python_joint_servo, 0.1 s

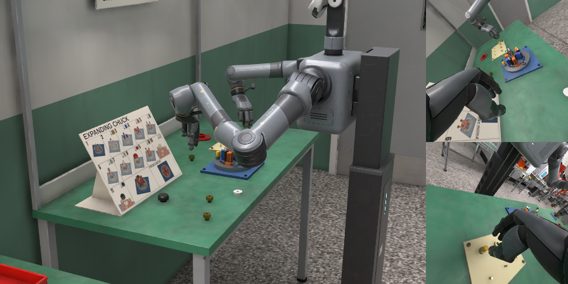R joints 53 60 -53 66 111 -103 -119, 537 -363 91, -1 1 -100, -71 71 1, 23, tips 17 27 123, 25 67 125, 6 67 124, -13 40 66. L joints 13 60 -8 124 86 -78 -30, 483 222 173, 0 0 -100, -34 94 0, 26, tips 16 -25 124, 25 -68 125, 6 -68 125, -13 -40 67. Torso joints 695. Base. Camera -498 1934 813, 44 -84 -31, -89 -46 0
right.servo_j([0.927, 1.048, -0.929, 1.158, 1.945, -1.793, -2.077])
right.gripper.move(0.023)
right.move_thumb(0.017, 0.027, 0.123)
right.move_index(0.025, 0.067, 0.125)
right.move_middle(0.006, 0.067, 0.124)
right.move_ring(-0.013, 0.040, 0.066)
left.servo_j([0.220, 1.042, -0.143, 2.156, 1.510, -1.356, -0.530])
left.gripper.move(0.026)
left.move_thumb(0.016, -0.025, 0.124)
left.move_index(0.025, -0.068, 0.125)
left.move_middle(0.006, -0.068, 0.125)
left.move_ring(-0.013, -0.040, 0.067)
torso.move(0.695)
base.move(0.000, 0.000, 0.000)

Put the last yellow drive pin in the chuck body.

right.servo_j([0.920, 1.036, -0.934, 1.150, 1.930, -1.781, -2.088])
right.gripper.move(0.024)
right.move_index(0.025, 0.066, 0.125)
right.move_middle(0.006, 0.066, 0.124)
left.servo_j([0.220, 1.042, -0.142, 2.157, 1.510, -1.356, -0.529])
left.move_thumb(0.016, -0.026, 0.124)
left.move_middle(0.006, -0.069, 0.124)
left.move_ring(-0.013, -0.040, 0.066)
